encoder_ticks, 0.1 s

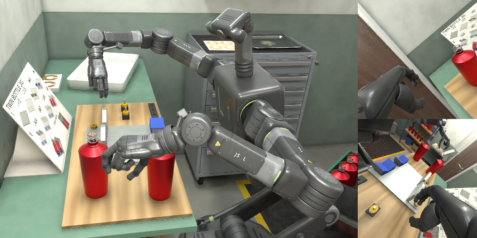R joints 121 48 -107 67 140 -87 -78, 551 -277 159, 1 0 -100, -10 99 0, 38, tips 15 20 124, 24 73 125, 6 73 125, -10 40 66, -21 39 60. L joints 118 89 -84 114 82 -53 20, 512 396 238, 42 -8 -91, -89 15 -42, 40, tips 15 -19 124, 24 -75 126, 7 -74 125, -10 -40 66, -21 -39 59. Torso joints 175. Base. Camera 536 1123 762, -19 -87 -46, -98 19 5
3428,2589,832,2806,3636,1063,1159,38,15,20,124,24,73,125,6,73,125,-10,40,66,-21,39,60,3392,3065,1097,3347,2981,1449,2275,40,15,-19,124,24,-75,126,7,-74,125,-10,-40,66,-21,-39,59,175,0,0,2048

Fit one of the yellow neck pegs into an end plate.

3434,2629,821,2799,3638,975,1048,38,15,20,124,24,73,125,5,74,125,-10,41,65,-21,40,59,3392,3065,1098,3346,2981,1448,2275,40,15,-19,124,24,-75,125,7,-74,125,-10,-40,65,-21,-39,60,175,0,0,2048
